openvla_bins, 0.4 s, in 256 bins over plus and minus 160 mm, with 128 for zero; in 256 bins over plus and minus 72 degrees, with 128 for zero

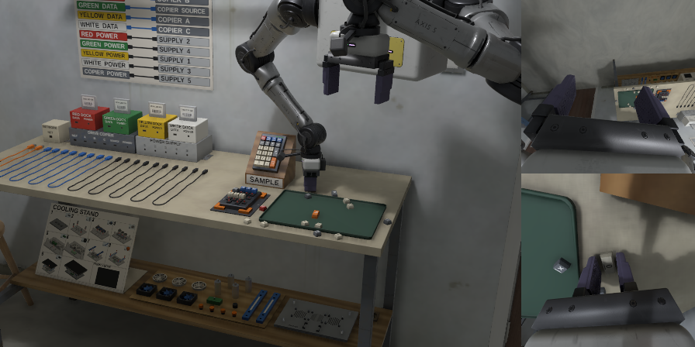R 164 39 2115, -1 94 35, 1 -35 94, 27. L 172 -149 1146, -1 94 35, -79 -22 58, 94. Base. Camera 800, 1 -94 -35

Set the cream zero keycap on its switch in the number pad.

128 131 129 128 128 128 39 128 128 128 128 128 128 255 128 128 128
